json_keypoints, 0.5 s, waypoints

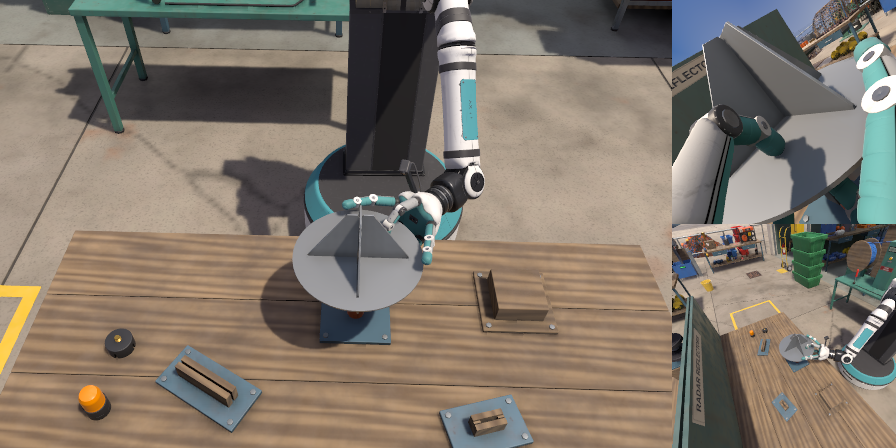R 868 -100 183, 69 -72 5, 3 -3 -100, 10, tips 0 -13 132, 90 -30 144, 8 11 132, -8 10 132, -100 -33 140. Base. Camera 1548 -186 976, -67 0 -74, 0 100 1
{"arm": {"points": [785.0, -13.6, 177.5, 867.9, -99.2, 198.3, 869.0, -100.2, 168.3], "thumb": [0.0, -12.8, 132.2], "index": [90.2, -29.5, 144.5], "middle": [7.8, 10.5, 132.0], "ring": [-8.0, 10.4, 132.5], "little": [-100.2, -32.7, 139.8]}, "base": [0.0, 0.0, 0.000]}

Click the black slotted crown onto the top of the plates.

{"arm": {"points": [785.0, -13.5, 177.9, 867.6, -98.8, 207.0, 869.2, -100.4, 160.8], "thumb": [0.0, -21.6, 132.9], "index": [109.6, -35.5, 131.9], "middle": [12.1, 17.2, 132.4], "ring": [-12.6, 17.1, 132.5], "little": [-112.3, -36.6, 129.1]}, "base": [-0.1, 0.0, 0.000]}
